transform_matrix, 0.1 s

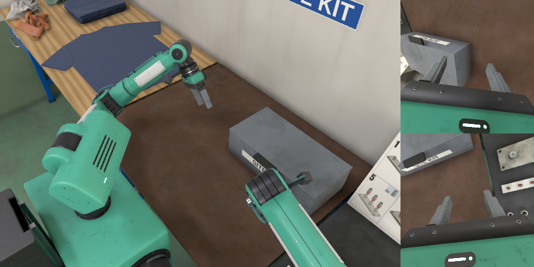R 441 -214 228, 42 11 -90, -10 -98 -17, 62. L 589 264 198, 8 -52 -85, 20 85 -49, 77. Base. Camera -7 -480 1012, 43 55 -71, 78 -63 -2
right matrix: 0.903 -0.103 0.418 0.441 -0.164 -0.980 0.114 -0.214 0.398 -0.172 -0.901 0.228; gripper: 0.062
left matrix: -0.976 0.201 0.082 0.589 0.131 0.846 -0.517 0.264 -0.173 -0.494 -0.852 0.198; gripper: 0.077
base: 0.000 0.000 0.000

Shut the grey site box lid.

right matrix: 0.903 -0.103 0.418 0.441 -0.165 -0.980 0.115 -0.214 0.398 -0.172 -0.901 0.228
left matrix: -0.977 0.197 0.084 0.588 0.127 0.847 -0.516 0.265 -0.173 -0.494 -0.852 0.198
